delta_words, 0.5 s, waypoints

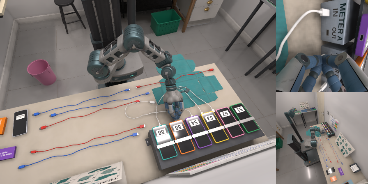R 239 808 309, 21 64 -74, -55 -54 -63, 0, tips 0 -8 158, 9 0 158, 0 8 158, -10 0 158. Base. Camera 1668, 2 86 50, 100 -2 0

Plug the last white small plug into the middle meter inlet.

R right 2 up 1 near 7t500531477i458500463m500459465r542500464
